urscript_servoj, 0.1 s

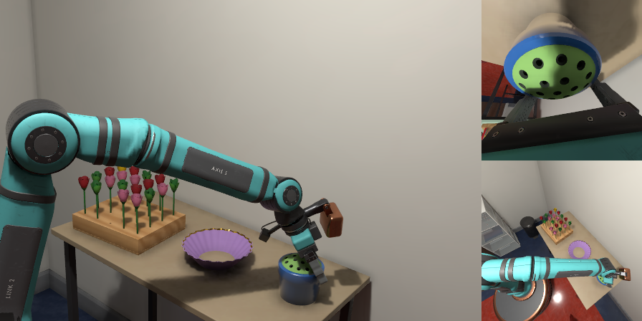R joints 42 9 105 -17 39 33, 598 -548 83, 22 -45 -87, 90 43 0, 102. Base. Camera -539 -761 735, 88 34 -32, 38 -92 6
servoj([0.7403, 0.1601, 1.8250, -0.2966, 0.6857, 0.5679])
rq_move(18)
set_base([0.000, 0.000, 0.0000])

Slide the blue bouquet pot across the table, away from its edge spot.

servoj([0.7167, 0.0998, 1.8988, -0.3157, 0.6815, 0.6078])
rq_move(23)
set_base([0.000, 0.000, 0.0001])
